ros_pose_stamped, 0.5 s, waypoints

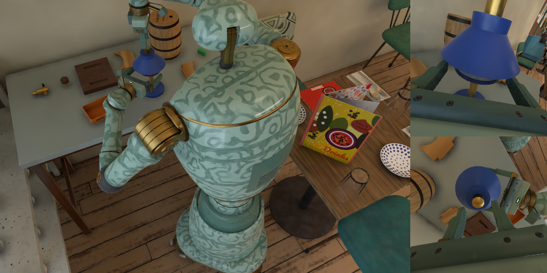R 521 10 1081, 0 1 -100, -77 64 0, 48. L 511 28 940, 40 -91 -7, -92 -40 0, 110. Base. Camera -393 487 1850, 45 -39 -81, -64 -77 2
right_pose: {position: {x: 0.5207, y: 0.0104, z: 1.0805}, orientation: {x: -0.425, y: 0.905, z: 0.003, w: 0.001}}
right_gripper: {position: 0.0475}
left_pose: {position: {x: 0.5107, y: 0.0279, z: 0.9395}, orientation: {x: 0.613, y: -0.400, z: 0.570, w: 0.372}}
left_gripper: {position: 0.1100}
base: {forward: 0.0000, left: 0.0000, turn_left: 0.000}

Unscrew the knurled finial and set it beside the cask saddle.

right_pose: {position: {x: 0.5206, y: 0.0114, z: 1.0428}, orientation: {x: -0.420, y: 0.907, z: 0.002, w: 0.002}}
left_pose: {position: {x: 0.5197, y: 0.0087, z: 0.9372}, orientation: {x: 0.613, y: -0.399, z: 0.571, w: 0.372}}
base: {forward: -0.0001, left: -0.0001, turn_left: -0.001}
